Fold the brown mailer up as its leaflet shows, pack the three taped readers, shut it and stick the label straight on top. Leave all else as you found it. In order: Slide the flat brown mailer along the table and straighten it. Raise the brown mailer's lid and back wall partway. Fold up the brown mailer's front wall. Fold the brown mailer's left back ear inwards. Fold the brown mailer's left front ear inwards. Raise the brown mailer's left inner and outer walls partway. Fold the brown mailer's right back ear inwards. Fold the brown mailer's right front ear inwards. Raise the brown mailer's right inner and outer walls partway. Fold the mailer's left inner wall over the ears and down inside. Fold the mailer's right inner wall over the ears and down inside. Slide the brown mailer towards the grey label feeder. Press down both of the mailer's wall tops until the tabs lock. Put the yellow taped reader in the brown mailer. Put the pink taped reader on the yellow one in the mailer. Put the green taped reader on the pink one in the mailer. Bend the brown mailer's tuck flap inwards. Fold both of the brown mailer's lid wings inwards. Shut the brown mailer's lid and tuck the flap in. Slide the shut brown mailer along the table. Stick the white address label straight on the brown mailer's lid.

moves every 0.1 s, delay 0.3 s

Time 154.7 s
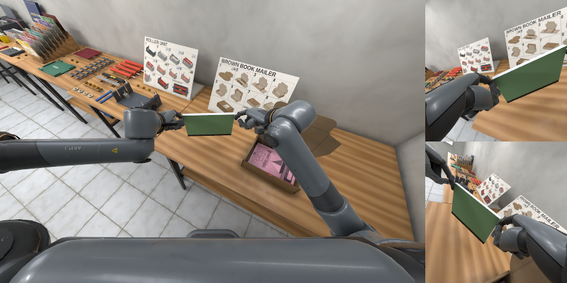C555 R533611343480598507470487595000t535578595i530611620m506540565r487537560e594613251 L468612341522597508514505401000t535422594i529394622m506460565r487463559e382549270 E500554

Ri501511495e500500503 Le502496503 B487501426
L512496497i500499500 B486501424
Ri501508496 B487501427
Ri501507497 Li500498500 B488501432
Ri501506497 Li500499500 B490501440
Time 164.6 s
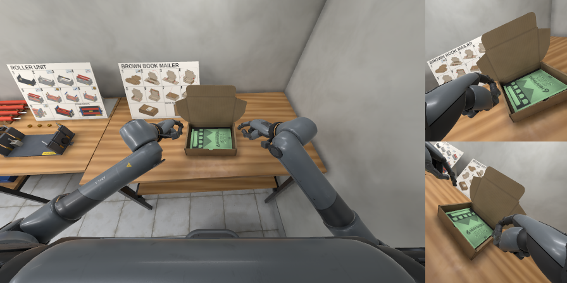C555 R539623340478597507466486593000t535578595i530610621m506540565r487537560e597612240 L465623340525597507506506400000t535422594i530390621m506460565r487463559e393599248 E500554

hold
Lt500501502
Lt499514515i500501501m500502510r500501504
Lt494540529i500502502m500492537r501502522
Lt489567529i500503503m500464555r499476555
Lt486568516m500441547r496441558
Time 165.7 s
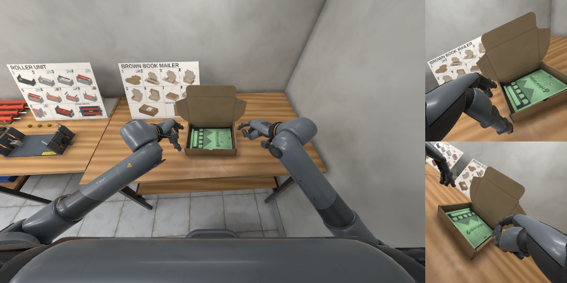C555 R539623340478597507466486593000t535578595i530610621m506540565r487537560e597612240 L465623340524597508506506400086t520503625i529396624m506406625r483408624e393600247 E500554

Rt500492509i500499501m500499505r500500501
Rt496468525i500498502m500503527r501495514
Rt489433530i500497502m500531553r500513548
Rt486424519i500496502m500554552r497544560
Rt485440504m500563532r495570545
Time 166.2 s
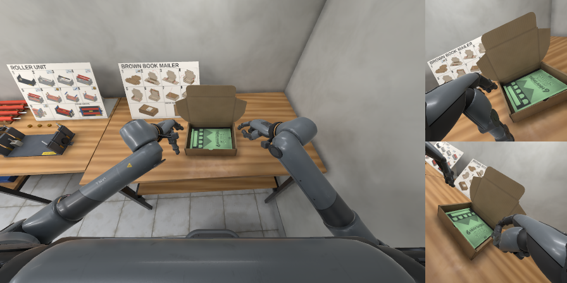C555 R539623340478597507466486593000t535574599i530610621m506539568r487537560e597612240 L465623340524597508506506400096t517513622i529398625m506393625r482394621e393600247 E500554

Rt490467496r495554517
Rt495485496m500521499
Rm500507499r499513498
Rt499497499
R500499501t499509502i499493501m500496500r500499499 L501498500500500501500t500497501i500501500m500503500r500503500
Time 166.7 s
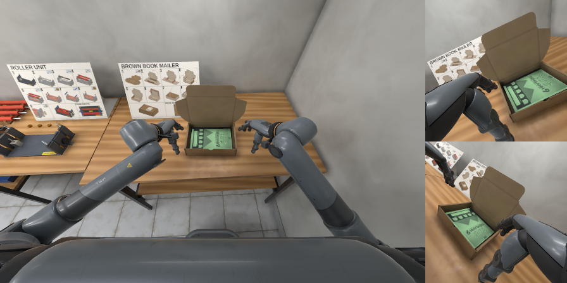C555 R539623340478597507466486593096t518491623i529606623m506603625r483597623e597612240 L465623340524597508506506400096t517513622i529398625m506393625r482394621e393600247 E500554

R502495505499501501500t499516502i499487501m500490500r501490499 L503492504500500502500t500492502i499507500m500509500r501508500
R504490509498502503500t500518502i499486501m500488500 L507485508500500504500t500489502i499510500m500512500r501511500
R506485513498503505500t500513500i499488500m500488500r501489500 L510478512499501506500t500489501m500512500r501510499
R507482516497504506500t500511500i499488500m500488500r501488500 L512473515499501507500t500488500i499508499m500512500r501510499
R507481518497505506500t500513500i499489500m500488500r501488500 L513471516499501507500t500490500i499509500m500512500r501511500
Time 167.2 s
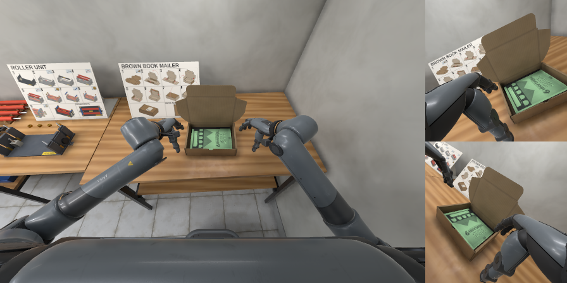C555 R539622342477597506467487594083t516498624i528596625m506600624r483597621e597612242 L466621341522597508506506400091t517508623i528404626m506399625r483399622e394600250 E500554

R507480518497505507500t500513500i499488500m500488500r501488500 L513471515499501507500t500489500i499510500m500512500r501512500
R507480518497504507500t500505500i499490500m500488500r501488500 L513470515499501508500t500489500i499511500m500512500r501512500
R507480519497504507500t500502500i500495500m500490500r500495500 L513471515499501508500t500490500i499511500m500512500r501512500
R507481520496505507500t500502500i500497500m500495500r500495500 L513471516499500508500t500491500i499510500m500511500r501511500
R506482521496505507500m500497500e493497522 L514472516499500507500t500491500m500505500r500505500
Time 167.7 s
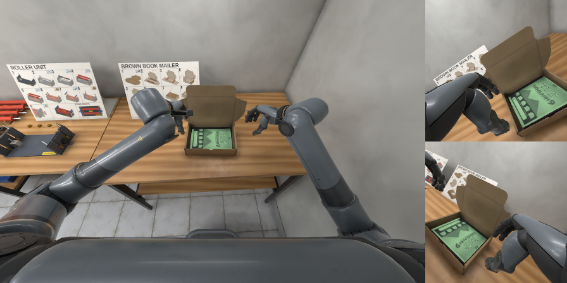C555 R542612351466594503476489596046t517517624i526578625m506581625r484580621e596611251 L472606348509599505504505400057t517491624i527418625m506417625r484417621e400597269 E500554

R505485522497505507500i500496500 L514473518499501507500t500498499i500504499r500504500
R503488524497505507500t501511498i499492499m500496499 L514475521499501508500t501484496i499511497m500506498
R501491526497505507500t500501500i500500499m500499500 L515479524499501508500t500497500i500501500m500501500
R500494527497505506500i500502500 L515483527499501508500t500492499i500504499m500503499
R498497528497505506500 L515486528499501508500t501484496i499507498m500504499
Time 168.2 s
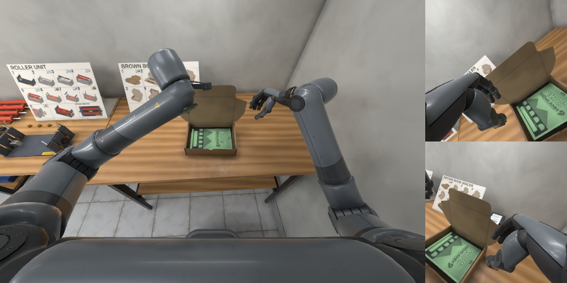C555 R545602362454589500486493599036t517520624i526572625m506573625r485574621e593609263 L478591358495600503502503400034t517480623i526430625m506429625r485428621e411587289 E500554

R497499527497505506500m500501500 L514487529499501507500t500503501i500497501m500499501
R498500525498504506500i500501500 L514490530500501507500
R498502522498503505500 L513493529500501506500t499512503m500496501
R499504517499503504500 L510498525500501504500
R499505513499502502500 L506503520500501503500
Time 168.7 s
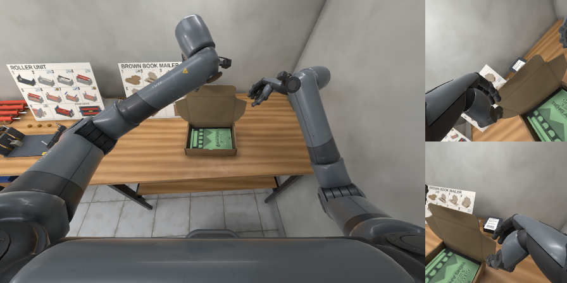C555 R544600377444583499495498600035t517521624i526573625m506573624r485574621e589605274 L485582373480598500500500400017t518468622i525436624m506433624r485430621e425574303 E500554

R499505509 L502505514
R499504505500501500500 L500504508
R499502502 L499503503
L500501500
hold
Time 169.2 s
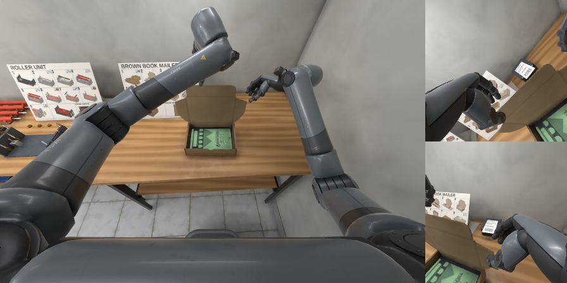C555 R543602385440580498498501600036t517521624i526573625m506573624r485574621e585603280 L489582385473596500499500400029t517476624i526431625m506430625r485430621e434567308 E500554

hold
L501517500t500495500i500505500m500503500r500503500
L501531501t500493500i499506500m500505500r500505500
R500500500 L501527501i499507500m500505500e497510496
L501515500t500495500i499507500m500505500r500505500e497504498
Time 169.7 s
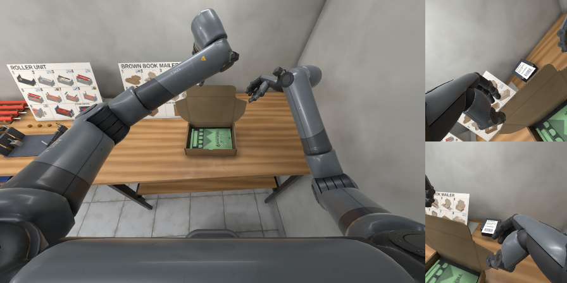C555 R543602385439580499499500600036t517521624i526573625m506573624r485574621e585603280 L489583385474596500499500400029t517476624i526431625m506430625r485430621e435568308 E500554

L500509499t500495500i499507500m500505500r500505500
L500508499t500495500i499507499m500505500r500505500
Lt500495500i499507499m500505500r500505500
Lt500495500i499507500m500505500r500505500
L500500500t500495500m500505500r500505500
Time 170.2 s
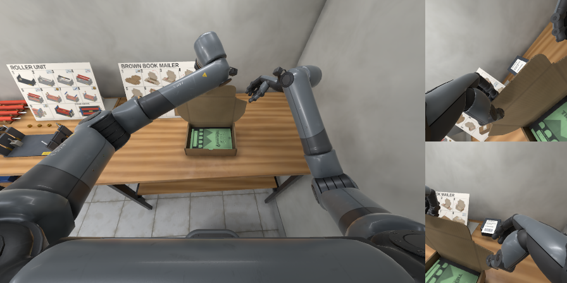C555 R543602385439580499499501600036t517521624i526573625m506573624r485574621e585603280 L489594385474596500499500400011t517467624i525441625m506437625r486437621e433572306 E500554

L500500500501500500500i500501500m500505500r500505500
L500500499504500500500t500500499i500500499m500505500r500505500
L499500497508500500500t501491497i499507498m500502499r501507500
L499500496513500500500t503475490i499515494m500505497r501507500
L499501496516500499500t505462481i498522490m500508495r501508498
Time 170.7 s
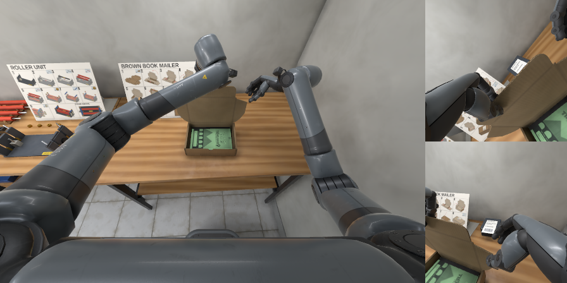C555 R543602385439580499499500600036t517521624i526573625m506573624r485574621e585603280 L489595386474596502499502400001t517463624i524447626m506445625r487445621e433573306 E500554

L499501495517500499500t506458477i498524488m500509495r501508496
L499501495517500500500r501510495
L499501496518499500500
L500502496518499499500
L500502496518500499500t508460477e488506492
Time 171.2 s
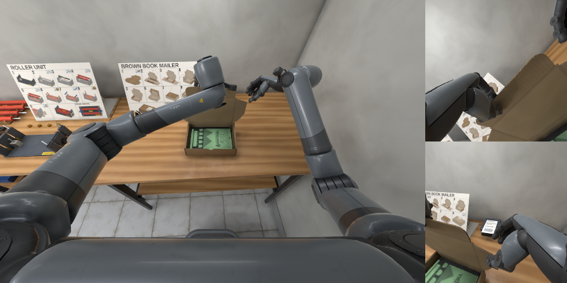C555 R543602385439580499499500600036t517521624i526573625m506573624r485574621e585603280 L489595384474593527499528404000t516462624i524449625m506448623r487447622e427578302 E500554

L500502496518500500500
L500503496518500500500
L500503496518500499500
L500503496519500499500
L499504496519500499500
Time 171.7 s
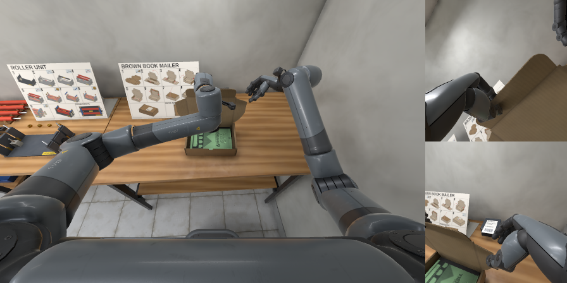C555 R543602385439580499499500600036t517521624i526573625m506573624r485574621e585603280 L489596383474579555499557418000t515462624i524450625m506448624r487447623e421582298 E500554

L499504496519500500500
L500505496519499500500e500504497
L500505496519499499500
L500505496519500499500
L500506497519500499500t509460478m500508496r501512494
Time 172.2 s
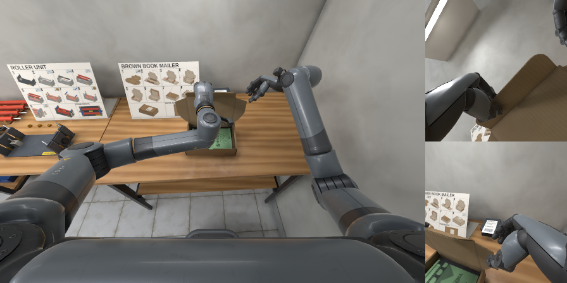C555 R543602385439580499499500600036t517521624i526573625m506573624r485574621e585603280 L489597381474557578499580440000t515462624i524450625m506448624r487447623e418587294 E500554

L500507497518500499500
L500510496518500499500
L500512496518500499500
L500510498511500500500
hold
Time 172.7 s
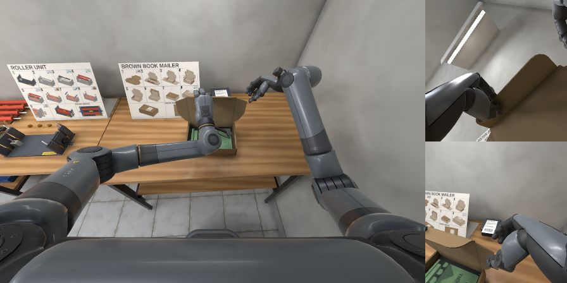C555 R543602385440580499499500600036t517521624i526573625m506573624r485574621e585603280 L489600379475529592500595470000t516462624i524450625m506447624r487447622e421590293 E500554

hold
hold
L500504501t505478492i499512495m500504498r500506497
L501506500498499499500t499500500i500501500m500501500r500501500
L501507500t500501500i500499500m500499500r500499500
L501507500497500500500t500502500i500499500m500499500r500499500
